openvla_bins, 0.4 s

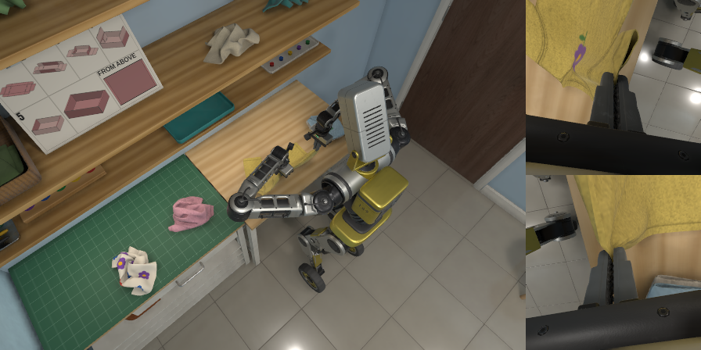R 268 -136 1666, -5 55 83, -69 -62 37, 4. L 87 -14 1522, 10 31 94, 69 66 -30, 3. Base. Camera 2303, -3 -50 -86

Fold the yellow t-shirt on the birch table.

128 118 87 127 121 140 1 123 115 88 143 137 131 0 128 128 128
